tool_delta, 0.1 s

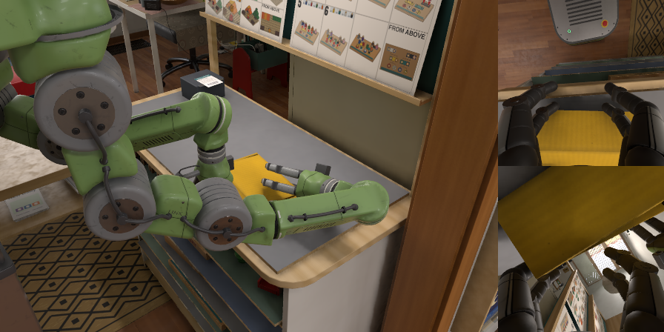R 64 622 865, -62 27 74, -74 -51 -44, 74, tips 18 -47 147, 18 43 147, -18 43 147, -18 -42 147. L -91 668 799, 0 100 0, -51 0 86, 70, tips 18 43 147, 18 -43 146, -18 -44 147, -18 43 147. Base. Camera 718, -1 56 83, 100 2 0

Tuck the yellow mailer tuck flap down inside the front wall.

R498498498497496511486t501505500i500499500m500500500r500499500 L493499486500500500499t500500500i500500500r500500499 B500500500
